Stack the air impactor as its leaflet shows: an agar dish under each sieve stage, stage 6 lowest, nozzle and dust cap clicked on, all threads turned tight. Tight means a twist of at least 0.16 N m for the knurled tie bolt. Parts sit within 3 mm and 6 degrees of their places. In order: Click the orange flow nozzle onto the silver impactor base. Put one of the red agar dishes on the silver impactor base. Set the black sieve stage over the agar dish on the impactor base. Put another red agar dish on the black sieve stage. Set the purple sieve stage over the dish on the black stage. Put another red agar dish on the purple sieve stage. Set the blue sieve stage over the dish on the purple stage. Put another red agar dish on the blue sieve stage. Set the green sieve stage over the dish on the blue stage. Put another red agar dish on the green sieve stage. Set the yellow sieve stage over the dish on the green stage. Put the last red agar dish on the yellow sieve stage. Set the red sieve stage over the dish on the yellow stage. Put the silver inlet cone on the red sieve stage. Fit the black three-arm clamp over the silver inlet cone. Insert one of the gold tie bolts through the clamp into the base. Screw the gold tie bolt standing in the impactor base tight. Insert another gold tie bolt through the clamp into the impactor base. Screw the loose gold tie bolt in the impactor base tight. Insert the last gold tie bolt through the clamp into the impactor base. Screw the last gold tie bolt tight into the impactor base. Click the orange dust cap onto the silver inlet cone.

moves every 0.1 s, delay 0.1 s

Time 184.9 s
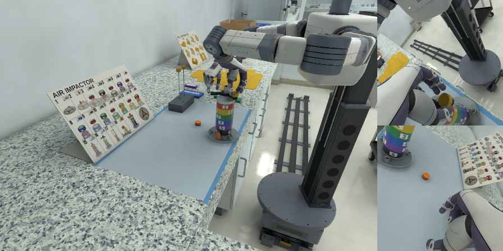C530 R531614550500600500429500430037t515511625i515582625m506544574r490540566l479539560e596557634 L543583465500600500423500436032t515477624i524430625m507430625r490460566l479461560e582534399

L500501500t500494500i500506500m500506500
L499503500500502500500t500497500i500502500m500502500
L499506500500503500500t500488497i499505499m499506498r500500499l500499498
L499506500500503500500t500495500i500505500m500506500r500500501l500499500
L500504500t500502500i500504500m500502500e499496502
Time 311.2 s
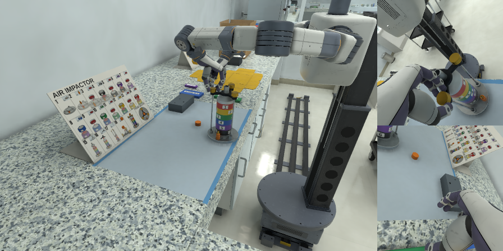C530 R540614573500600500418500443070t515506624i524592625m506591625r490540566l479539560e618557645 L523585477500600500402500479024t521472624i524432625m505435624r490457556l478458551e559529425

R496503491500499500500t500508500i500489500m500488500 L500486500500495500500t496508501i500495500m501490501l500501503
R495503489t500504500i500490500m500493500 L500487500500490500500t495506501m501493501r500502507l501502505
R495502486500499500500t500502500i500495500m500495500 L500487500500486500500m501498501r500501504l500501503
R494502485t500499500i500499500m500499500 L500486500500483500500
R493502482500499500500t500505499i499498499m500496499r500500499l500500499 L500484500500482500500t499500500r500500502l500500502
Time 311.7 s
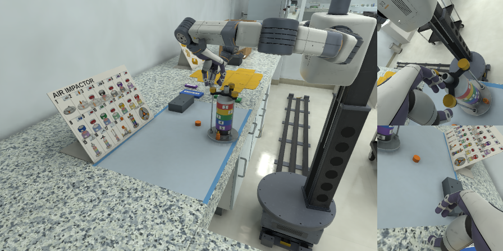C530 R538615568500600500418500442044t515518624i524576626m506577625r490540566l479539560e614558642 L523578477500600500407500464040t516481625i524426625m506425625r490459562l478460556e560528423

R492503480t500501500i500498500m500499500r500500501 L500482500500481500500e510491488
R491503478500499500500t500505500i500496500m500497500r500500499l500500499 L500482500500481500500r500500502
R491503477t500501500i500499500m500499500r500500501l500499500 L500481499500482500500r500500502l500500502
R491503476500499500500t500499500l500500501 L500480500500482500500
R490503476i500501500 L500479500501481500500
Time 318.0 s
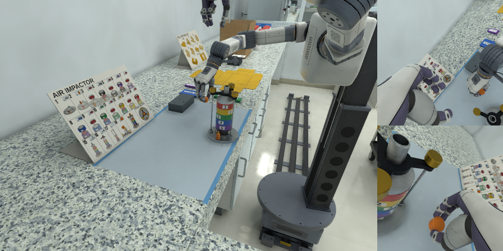C530 R519603501500600500429500430022t515529624i524565625m506566625r490541557l479541552e578555589 L523523477500600500574500433040t515481624i524426625m506426625r490460566l479461560e589505401

R528456484500497500500e498476499
R527459478500497499500r499501499
R525463471501496499500e497471481 Le500501500
R520470467501496499500e498461476
R514477466500497500500e500461474
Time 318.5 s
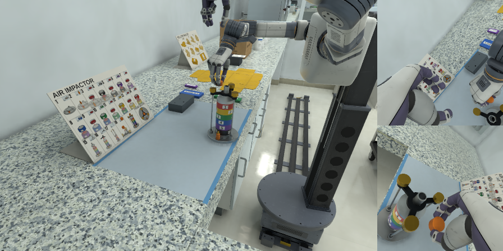C530 R533581491500600500433500426022t515529624i524565625m506566625r490542556l478542551e577542586 L523523477500600500574500433040t515481624i524426625m506426625r490460566l479461560e589505401

R509484470500498500500
R505492476500498500500
R501498486
R499500494499499500500 L499500501
hold
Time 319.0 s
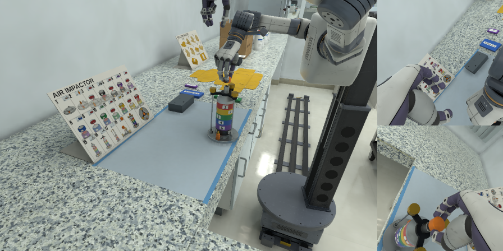C530 R537574477500600501436501423022t515529624i524565625m506566625r490542556l478542551e577531575 L523523477500600500574500433040t515481624i524426625m506426625r490460566l479461560e589505401

hold
hold
R501508501
R501515502
R500516502
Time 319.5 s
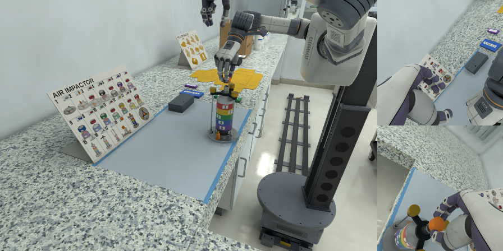C530 R537575477500600500437500422022t515529624i524565625m506566625r490542556l478542551e577532575 L523523477500600500574500433040t515481624i524426625m506426625r490460566l479461560e589505401

R500512501
R500509500
R500506500
R500504500
hold
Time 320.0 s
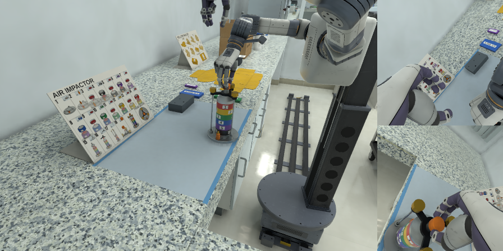C530 R537581477500600500437500422022t515529624i524565625m506566625r490542556l478542551e576536575 L522523477500600500574500433040t515481624i524426625m506426625r490460566l479461560e589505401

R500501500
hold
hold
Rt503517495i498491497r500501500
R500501500
R500504500
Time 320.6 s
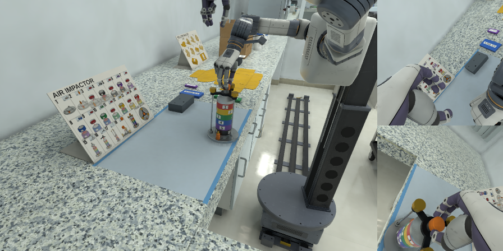C530 R537582477500600500437500422022t515529624i524565625m506566625r490542556l478542551e576536575 L523523477500600500574500433040t515481624i524426625m506426625r490460566l479461560e589505401

R500508500
R500510500
R500512500
hold
R500510500
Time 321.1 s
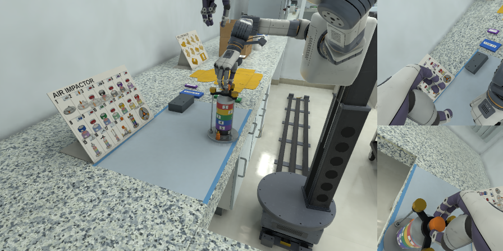C530 R537583477499600499437499422021t516529624i523565625m506566625r490543556l478542551e576537576 L523523477500600500574500433040t515481624i524426625m506426625r490460566l479461560e589505401

hold
hold
R500505500e500498499
R500501500
R500499500
R500496500
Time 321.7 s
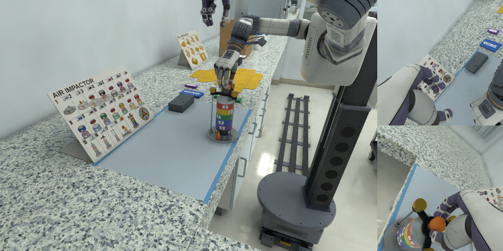C530 R537583477500600500437500422021t516529624i523564625m506566625r490543556l478542551e576536575 L523523477500600500574500433040t515481624i524426625m506426625r490460566l479461560e589505401

Rt500518495i499492498
R500497500
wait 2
R500497500t500514496i499494498m500493497
Rt500505499i500498499m500498499
R500496500t500499500i500501500m500501500
R500495500t500497500i500503500m500503500
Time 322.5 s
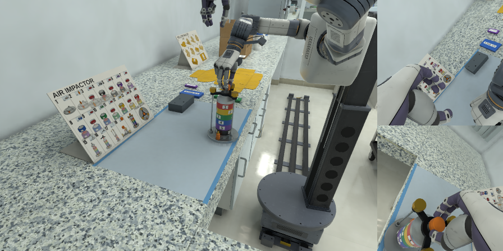C530 R537582477500600500437500422023t516528624i524565625m506566625r490543556l478542551e576536575 L522523477500600500574500433040t515481624i524426625m506426625r490460566l479461560e589505401

R500491501t500495500i500505500m500505500
R500486504t500491500i500509500m500509500r500498503l500499504
R498484514t499493500i500507500m500506500r500497504l500499503
R497485526t499496500r500498506l501498505
R495487538l500500503e503494532
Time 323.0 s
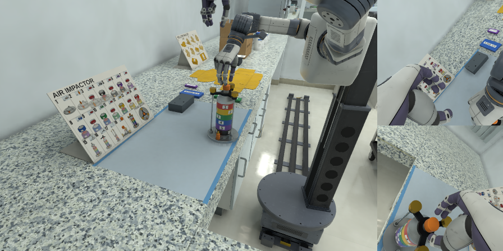C530 R537576479500600500437500422040t516519625i524574625m506575625r490541559l478541553e577533577 L522523477500600500574500433040t515481624i524426625m506426625r490460566l479461560e589505401

R493490546l500501503e506495540
R493494549r500500502l500500502
R493497549r500500502
R493500549r500500502
R492501548r500500502l501500501
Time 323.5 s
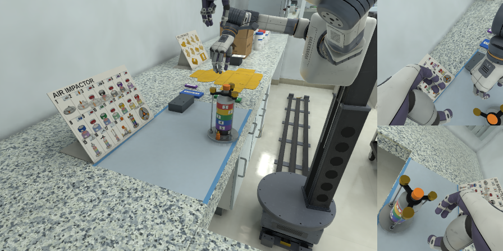C530 R534572503500600500437499422042t515518625i524575625m506575625r490540564l478540558e580532598 L522523477500600500574500433040t515481624i524426625m506426625r490460566l479461560e589505401

R493502548
R493504546l500500501e514505532
R494506541l500499501e514503528
R495508534
R497510524
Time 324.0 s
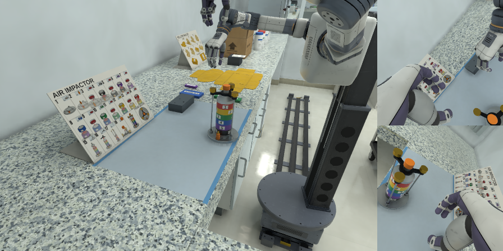C530 R531573527500600500437500422042t515518625i524575625m506575625r490540566l478540559e588536616 L522523477500600500574500433040t515481624i524426625m506426625r490460566l479461560e589505401

R498509515
R499506507
R499502502
hold
hold
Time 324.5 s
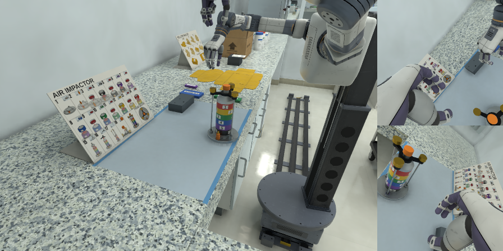C530 R530577534500600500437500422042t515518625i524575625m506575625r490540566l478539559e591539621 L522523477500600500574500433040t515481624i524426625m506426625r490460566l479461560e589505401

hold
hold
hold
hold
hold
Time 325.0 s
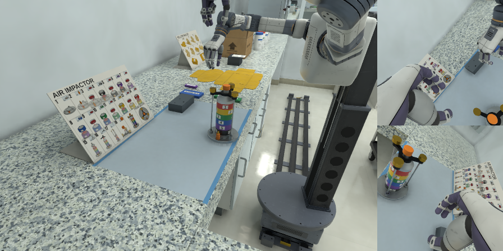C530 R530577534500600500437500422042t515518625i524575625m506575625r490540566l478539559e591539621 L522523477500600500574500433040t515481624i524426625m506426625r490460566l479461560e589505401

hold
hold
hold
hold
hold
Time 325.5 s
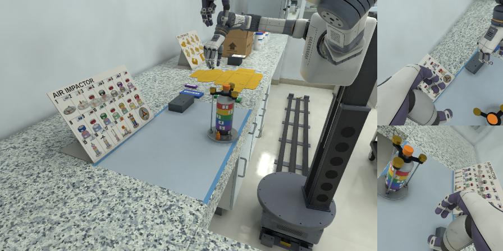C530 R530577534500600500437500422042t515518625i524575625m506575625r490540566l478539559e591539621 L522523477500600500574500433040t515481624i524426625m506426625r490460566l479461560e589505401

done
